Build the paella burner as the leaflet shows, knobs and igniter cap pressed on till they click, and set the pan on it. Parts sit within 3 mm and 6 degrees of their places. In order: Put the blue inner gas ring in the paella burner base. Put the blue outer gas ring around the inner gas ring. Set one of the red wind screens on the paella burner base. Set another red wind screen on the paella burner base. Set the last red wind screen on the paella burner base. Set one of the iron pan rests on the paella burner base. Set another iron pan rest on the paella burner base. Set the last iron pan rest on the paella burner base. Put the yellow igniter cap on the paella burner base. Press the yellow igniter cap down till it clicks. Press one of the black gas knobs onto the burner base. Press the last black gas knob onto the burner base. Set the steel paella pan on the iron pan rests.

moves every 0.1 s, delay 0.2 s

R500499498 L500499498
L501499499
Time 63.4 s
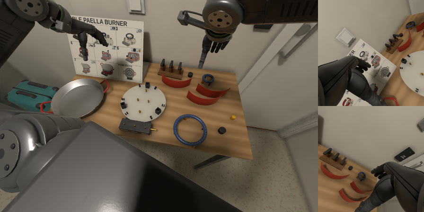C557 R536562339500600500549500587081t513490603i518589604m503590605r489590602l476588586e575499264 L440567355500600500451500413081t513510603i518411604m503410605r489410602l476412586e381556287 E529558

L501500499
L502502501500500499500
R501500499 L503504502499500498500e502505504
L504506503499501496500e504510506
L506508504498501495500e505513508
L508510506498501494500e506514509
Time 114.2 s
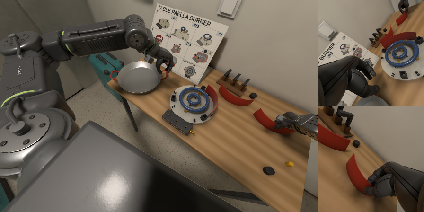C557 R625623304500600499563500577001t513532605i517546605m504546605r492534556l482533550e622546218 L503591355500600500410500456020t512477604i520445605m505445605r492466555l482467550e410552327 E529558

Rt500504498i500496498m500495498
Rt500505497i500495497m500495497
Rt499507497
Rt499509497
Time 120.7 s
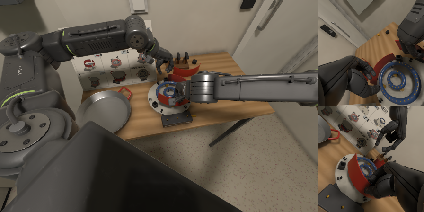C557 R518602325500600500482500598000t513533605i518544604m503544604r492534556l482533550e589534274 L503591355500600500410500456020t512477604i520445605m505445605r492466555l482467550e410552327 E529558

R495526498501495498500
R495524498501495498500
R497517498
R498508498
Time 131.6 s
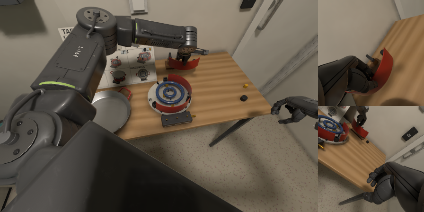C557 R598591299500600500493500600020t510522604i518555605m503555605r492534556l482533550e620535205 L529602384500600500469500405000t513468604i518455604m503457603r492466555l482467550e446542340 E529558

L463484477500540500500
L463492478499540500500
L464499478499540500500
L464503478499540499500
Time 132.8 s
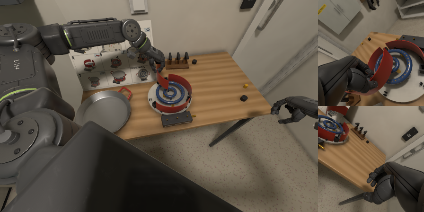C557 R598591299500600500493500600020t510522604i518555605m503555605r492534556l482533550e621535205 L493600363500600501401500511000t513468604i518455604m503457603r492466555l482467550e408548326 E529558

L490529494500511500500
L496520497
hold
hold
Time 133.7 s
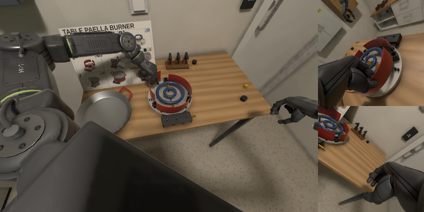C557 R598592299500600500493500600020t510522604i518555605m503555605r492534556l482533550e621535205 L487612359501600500406501533000t513468604i518455604m503457603r492466555l482467550e408551326 E529558

hold
hold
L500499499
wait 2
L500499499502505500500
L501500499503510499500
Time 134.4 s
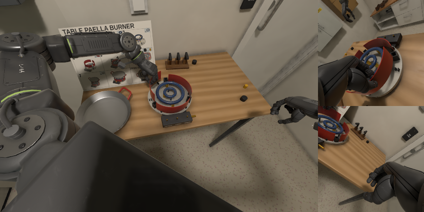C557 R598592299500600500493500600020t510522604i518555605m503555605r492534556l482533550e621535205 L487612359501600500406501533000t513468604i518455604m503457603r492466555l482467550e408551326 E529558

L501500499504512499500
L500501499503511499500
L500502499
L500504499501504500500
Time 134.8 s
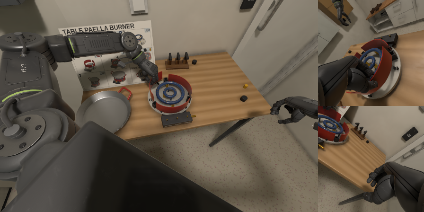C557 R598592299500600500493500600020t510522604i518555605m503555605r492534556l482533550e621535205 L488613359502600504410500544000t513468604i518455604m503457603r492466555l482467550e410551327 E529558

L500506499
L500507499
L499507499
L499507499
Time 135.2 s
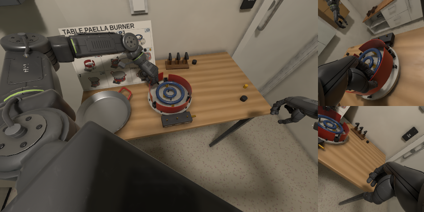C557 R598592299500600500493500600020t510522604i518555605m503555605r492534556l482533550e621535205 L488615359502600504412500547000t513468604i518455604m503457603r492466555l482467550e410552328 E529558

L499508499
L500509499
L500507499
hold
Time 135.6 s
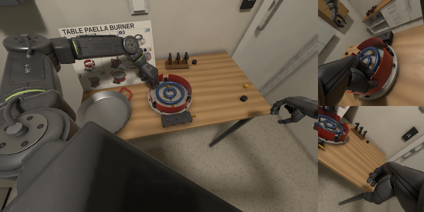C557 R598592299500600500493500600020t510522604i518555605m503555605r492534556l482533550e621535205 L488618359502600504412500547000t513468604i518455604m503457603r492466555l482467550e411553328 E529558

hold
hold
Lt498507500i500494500m500493502
Lt497516499i500492500m500491500
Lt498515498i499492500
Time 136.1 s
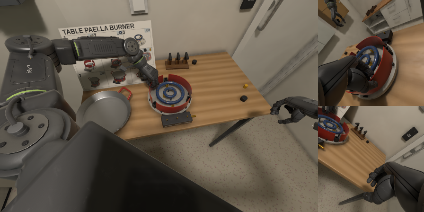C557 R598592299500600500493500600020t510522604i518555605m503555605r492534556l482533550e621536205 L488619359502600504412500547003t512470604i518453604m503454604r492466555l482467550e411554328 E529558

Lt498512499i500492500m500491501
Lt500501500i500496501m500495502
Lt500497501i500499501m500498501
Lt500495501
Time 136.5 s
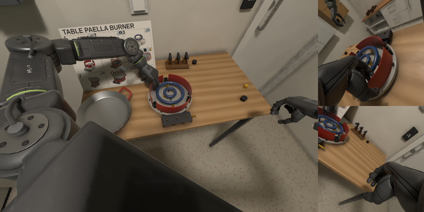C557 R598592299500600500493500600020t510522604i518555605m503555605r492534556l482533550e621535205 L488619359502600504412500547025t510483603i518445604m503445605r492466555l482467550e411554328 E529558

Li500501501m500501500
hold
Lt500499500
hold
hold
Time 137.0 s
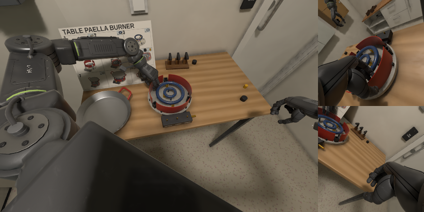C557 R598592299500600500493500600020t510522604i518555605m503555605r492534556l482533550e621535205 L488619359502600504412500547020t510478604i518446605m503446605r492466555l482467550e411554328 E529558

R507493495500502500500 L500491499
R516487491500505500500 L500481499
R529485484501509500500 L500471499500499500500
R539489479500511500500 L499465500500496500500e494488497
R545495475500513500500 L497463502500487500500e488486493
R546502475500513500500 L495464505499477500500
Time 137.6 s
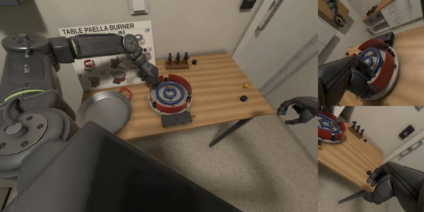C557 R604588296500600501500499600020t510522604i518555605m503555605r492534556l482533550e620538198 L488612359502600505411500546020t510478604i518446605m503446605r492466555l482467550e409551327 E529558

R540509478500512500500 L493467508498468500500
R530513484500509500500 L491470509498463500500
R518512490 L490474510498461500500
L490477510499461499500
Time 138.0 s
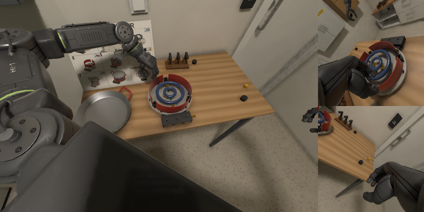C557 R619589289500600501514499599020t510522604i518555605m503555605r492534556l482533550e618542190 L486600361500600504402500521020t510478604i518446605m503446605r492466555l482467550e404547323 E529558

L491480510499461499500
L491482510499461499500
L492486509499463499500
L492490508499466499500
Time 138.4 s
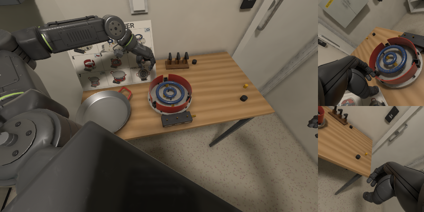C557 R622591287500600501517500599020t510522604i518555605m503555605r492534556l482533550e618543189 L483593365499600502403500476020t510478604i518446605m503446605r492466555l482467550e399546318 E529558

L494497507499472499500
L495503505499479499500
L497504503500487499500
hold
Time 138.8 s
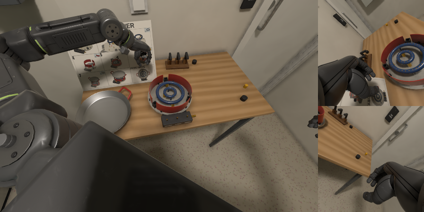C557 R622591287500600500517500599020t510522604i518555605m503555605r492534556l482533550e618543189 L481590368500600500419500442020t510478604i518446605m503446605r492466555l482467550e397546317 E529558

hold
L499500499500499500500
hold
hold
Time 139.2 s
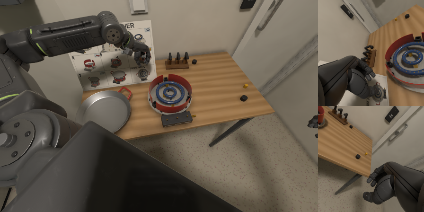C557 R622591287500600500517500599020t510522604i518555605m503555605r492534556l482533550e618543189 L480591369500600500424500435020t510478604i518446605m503446605r492466555l482467550e397546316 E529558

hold
hold
hold
R499499499
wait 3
B505495497
B513487492
B522477488
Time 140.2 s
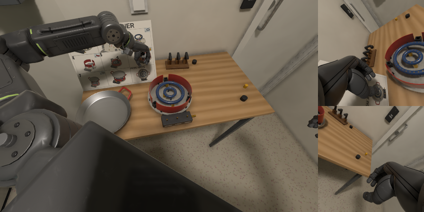C557 R622591287500600501517499599020t510522604i518555605m503555605r492534556l482533550e619543189 L480591369501600500424501435020t510478604i518446605m503446605r492466555l482467550e398546317 E529558

B530469484
B536462480
B540458477
B542456476
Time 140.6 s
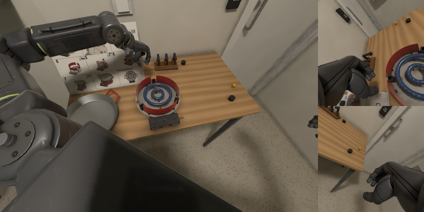C557 R623591287500600500517500599020t510522604i518555605m503555605r492534556l482533550e619543189 L481591368500600500424500435020t510478604i518446605m503446605r492466555l482467550e398546317 E529558

B542456476
B540458477
B535463480
B529470483
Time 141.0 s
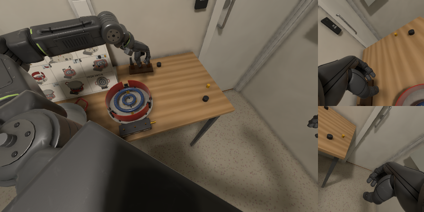C557 R622592287500600500517500599020t510522604i518555605m503555605r492534556l482533550e618543189 L480591368500600500424500435020t510478604i518446605m503446605r492466555l482467550e396546316 E529558

B522477488
B514486493
hold
hold
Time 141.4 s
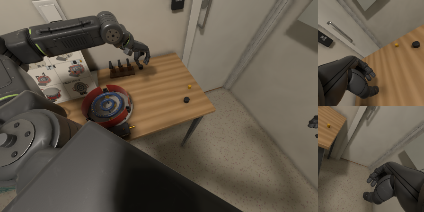C557 R621592287499600501517500599020t510522604i518555605m503555605r492534556l482533550e617543188 L479591368500600500424500435020t510478604i518446605m503446605r492466555l482467550e395546316 E529558

hold
hold
hold
hold
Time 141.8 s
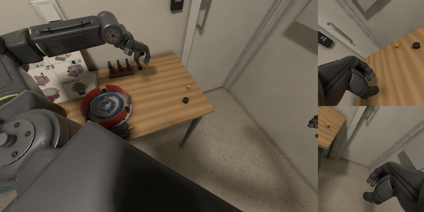C557 R622591287500600501517500599020t510522604i518555605m503555605r492534556l482533550e619543189 L480591368500600500424500435020t510478604i518446605m503446605r492466555l482467550e397546316 E529558

hold
hold
L492494507500503500500t503503500i502495500m502495500
L485491516500507500500t503504500i502494500m502494500
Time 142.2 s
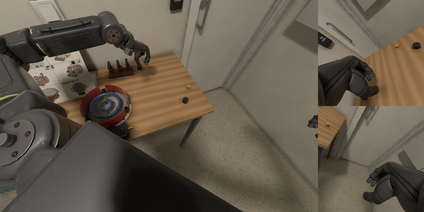C557 R622591287500600500517500599020t510522604i518555605m503555605r492534556l482533550e618543189 L480591369500600500424500435020t510478604i518445605m503446605r492466555l482467550e397546316 E529558

L474494530500513500500
L464502540500517500500m501497500
L456512549501521500500t500501500
L452519554501522500500
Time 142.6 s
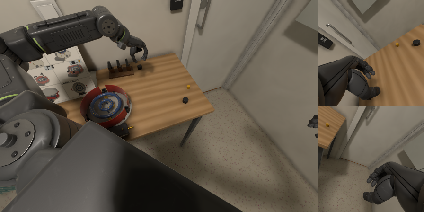C557 R622591287500600501517500599020t510522604i518555605m503555605r492534556l482533550e618543189 L473590377500600500416500445029t513482604i520440605m505440605r492466555l482467550e397546317 E529558

L453524553502522500500
L457528548502520500500
L467529537502516500500
L477528526502511501500
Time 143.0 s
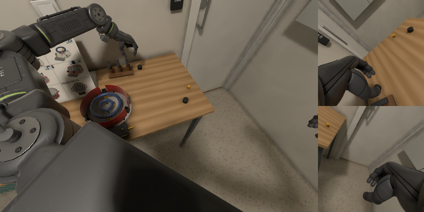C557 R622591287500600500517500599020t510522604i518555605m503555605r492534556l482533550e618543189 L458597395500600500405500467030t513482604i520440605m505439605r492466555l482467550e404548323 E529558

L487520514501507501500
hold
hold
hold
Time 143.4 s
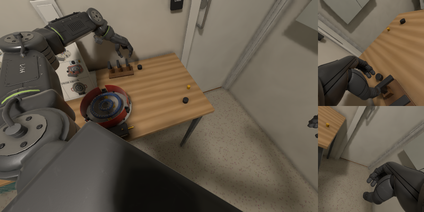C557 R622591287500600500517500599020t510522604i518555605m503555605r492534556l482533550e618543189 L452605402501600500403501477030t513482604i520440605m505439605r492466555l482467550e411552328 E529558

hold
L500504499501499501500
L501509499502499501500
L501514499e501501501
L500516499
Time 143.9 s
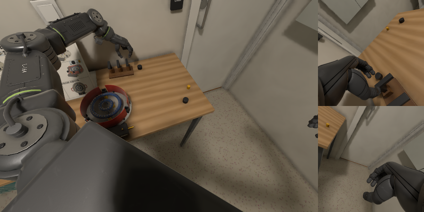C557 R622591287500600500517500599020t510522604i518555605m503555605r492534556l482533550e618543189 L452606402500600501403500477030t513482604i520440605m505439605r492466555l482467550e411552328 E529558

L500515499
L500512499
L500508498
hold
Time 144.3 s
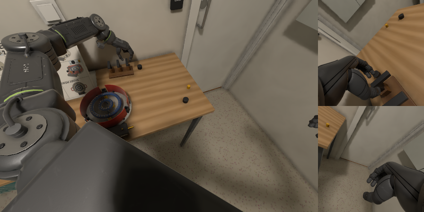C557 R622591287500600500517500599020t510522604i518555605m503555605r492534556l482533550e618543189 L452611402499600502403500477030t513482604i520440605m505439605r492466555l482467550e411552328 E529558

hold
hold
Lt501494500i498506500m498506500
Lt501487500i498507500m498509501
Li499508501m498509501
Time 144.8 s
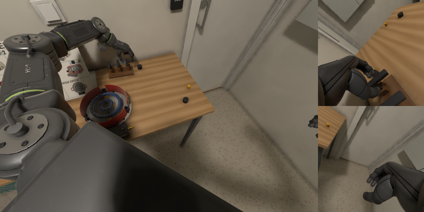C557 R622591287500600500517500599020t510522604i518555605m503555605r492534556l482533550e618543189 L452612402499600502403500477030t513482604i520440605m505439605r492466555l482467550e411553328 E529558

Li499508500m499508500
Lt500497500
Lt500496500m500504499
Lt500494499i500505498m501506498
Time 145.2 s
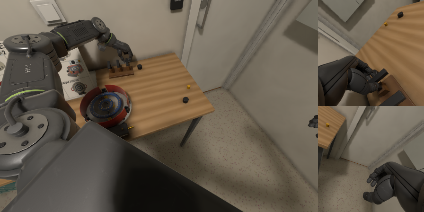C557 R622591287500600500517500599020t510522604i518555605m503555605r492534556l482533550e618543189 L452612402499600502403500477010t514472605i518449606m503449606r492466555l482467550e411553328 E529558

Lt500491498m501508497
Lt499489497m501509496
Lt499487496i500504499m501509496
Lt500485495m501509495
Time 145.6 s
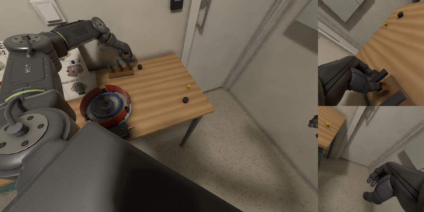C557 R622591287500600500517500599020t510522604i518555605m503555605r492534556l482533550e618543189 L452612402499600502403500477008t513472605i518451605m504452606r492466555l482467550e411553328 E529558

Lt500484494
hold
hold
L500492499
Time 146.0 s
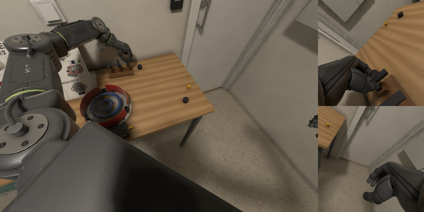C557 R622591287500600500517500599020t510522604i518555605m503555605r492534556l482533550e618543189 L452612402499600502403500477007t513471605i518450606m505451606r492466555l482467550e411553328 E529558

L500484499
L500478499
L500476499
L500476499
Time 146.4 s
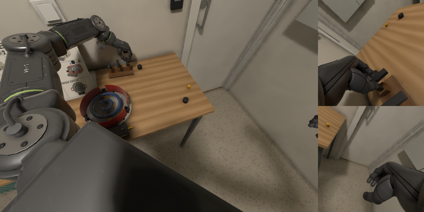C557 R622591287500600500517500599020t510522604i518555605m503555605r492534556l482533550e618543189 L452609402499600502403500477007t514470605i518450606m505451606r492466555l482467550e410552328 E529558

L501475498
L509475493500499500500
L519475486500497500500
L534477477500495500500
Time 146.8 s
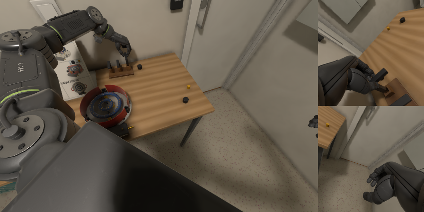C557 R622591287500600500517500599020t510522604i518555605m503555605r492534556l482533550e618543189 L453601401499600503403500477007t514470605i518450606m505451605r492466555l482467550e409549327 E529558

L547478469500493500500e490491492
L557482462500492500500e493490494
L562486458500491500500
R500500499 L565488456500491499500
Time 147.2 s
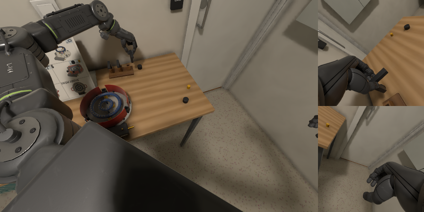C557 R622591287500600500517500599020t510522604i518555605m503555605r492534556l482533550e618543189 L466594393498600503405499470007t514470605i518450606m505451605r492466555l482467550e405547324 E529558

L566490456500491499500
L567490456500490499500
L566491456499490499500e523490516
L567491456499490499500e529488519
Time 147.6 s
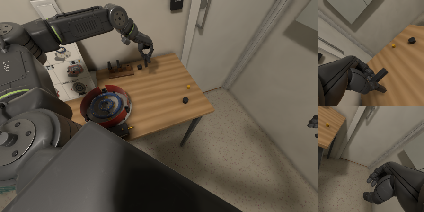C557 R622591287500600500517500599020t510522604i518555605m503555605r492534556l482533550e618543189 L491591376497600503409499458007t514470605i518450606m505451605r492466555l482467550e407545326 E529558

L566491456500491499500e536486521
L566492456500491499500e543486522
L565494456500490499500
L559498460500491499500
